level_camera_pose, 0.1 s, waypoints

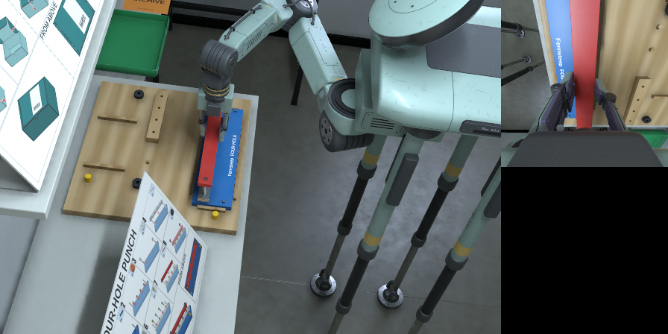R 38 1367 1232, 0 100 0, -100 0 8, 34. Base. Camera 2311, 8 77 63, 100 -10 0
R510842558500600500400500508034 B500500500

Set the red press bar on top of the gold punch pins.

R510843558500600500400500508022
